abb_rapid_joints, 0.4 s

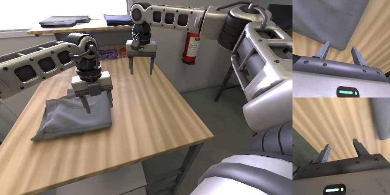R joints 109 47 -104 77 103 -91 -119, 522 -304 933, 1 3 -100, 54 84 3, 71. L joints 93 -10 -89 54 -86 95 54, 472 -90 877, -6 4 -100, -18 -98 -3, 68. Torso joints 308. Base. Head -34 40. Camera 110 -48 1191, 63 -43 -64, -56 -83 0
T_ROB_R: MoveAbsJ [108.5,47.3,-104.4,76.7,103.3,-90.9,-119.0], vmax, fine, tool0;
T_ROB_R: g_MoveTo 71.4;
T_ROB_L: MoveAbsJ [92.5,-9.8,-89.2,54.1,-86.2,95.3,53.9], vmax, fine, tool0;
T_ROB_L: g_MoveTo 67.9;
Set_torso [308.5];
Set_base [0.0,0.0,0.0];
Set_head [-34.4,40.1];

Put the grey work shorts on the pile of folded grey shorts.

T_ROB_L: MoveAbsJ [93.2,-13.9,-93.1,50.2,-90.2,95.1,49.2], vmax, fine, tool0;
